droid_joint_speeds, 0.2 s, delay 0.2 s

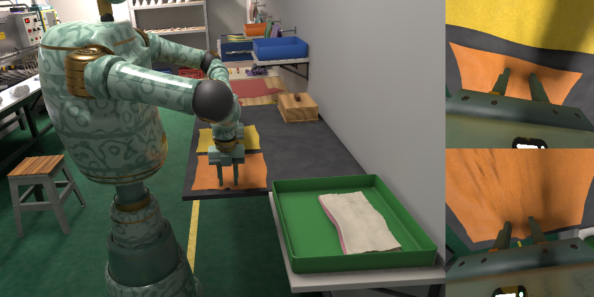R joints 85 24 -119 109 -130 75 -16, 349 -95 13, 0 -1 -100, 100 -6 0, 36. L joints 72 28 -103 107 91 -89 17, 360 91 13, 0 0 -100, 100 -6 0, 40. Torso joints 437. Base. Camera 355 -1077 583, -2 91 -42, 100 -2 -7

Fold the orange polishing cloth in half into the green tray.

[0.00, 0.02, 0.01, -0.01, 0.04, -0.01, -0.04, 0.76, 0.00, -0.01, 0.00, 0.00, 0.00, -0.01, 0.01, 0.77, 0.000, 0.000, 0.000, 0.00]
